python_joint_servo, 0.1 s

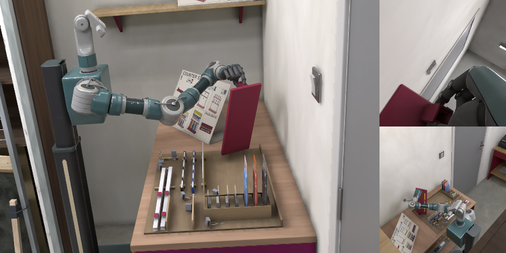R joints 72 -8 -54 57 -55 -116 66, 685 -66 349, 32 -79 -52, 20 -48 85, 12, tips 18 25 125, 20 58 125, 6 45 62, -10 43 56, -22 42 51. Torso joints 664. Base. Camera 537 -1922 903, -4 93 -36, 100 1 -8
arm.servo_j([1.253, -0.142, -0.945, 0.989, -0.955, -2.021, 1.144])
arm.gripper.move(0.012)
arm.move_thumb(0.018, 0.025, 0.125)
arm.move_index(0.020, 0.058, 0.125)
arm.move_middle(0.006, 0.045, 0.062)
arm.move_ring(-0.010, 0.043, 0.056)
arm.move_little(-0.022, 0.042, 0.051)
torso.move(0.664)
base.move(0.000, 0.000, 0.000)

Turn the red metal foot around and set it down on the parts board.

arm.servo_j([1.259, -0.147, -0.936, 0.985, -0.950, -2.022, 1.137])
arm.gripper.move(0.000)
arm.move_thumb(0.021, 0.060, 0.111)
arm.move_index(0.019, 0.040, 0.117)
